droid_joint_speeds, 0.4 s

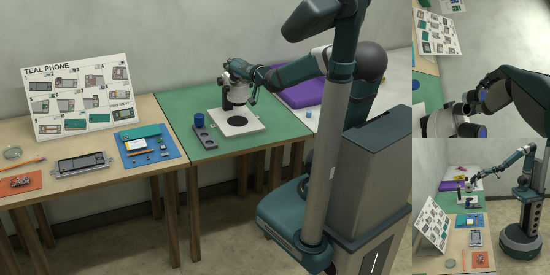R joints 5 -17 142 -27 -32, 532 -46 300, 69 -38 -62, 73 37 58, 30, tips 15 23 124, 22 68 125, 4 69 125. Torso joints 509. Base. Camera -525 818 947, 68 -47 -56, -58 -82 -2

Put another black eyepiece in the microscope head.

[0.12, 0.09, 0.04, -0.27, -0.10, 0.84, 0.000, 0.000, 0.000, 0.000, 0.000, 0.000, 0.000, 0.000, 0.000, 0.000, 0.000, 0.000, 0.000]
